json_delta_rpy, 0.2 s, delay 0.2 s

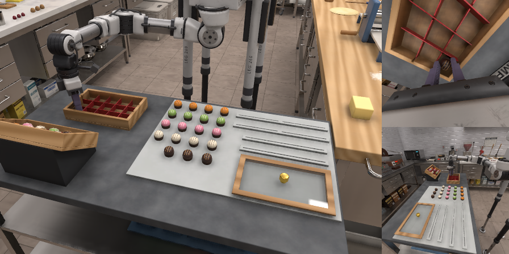R 716 -330 43, -1 0 -100, 64 77 -1, 27. Base. Camera 1403 371 603, -75 -30 -59, -37 93 0

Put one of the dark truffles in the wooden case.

{"arm": {"grip": 0.38}}
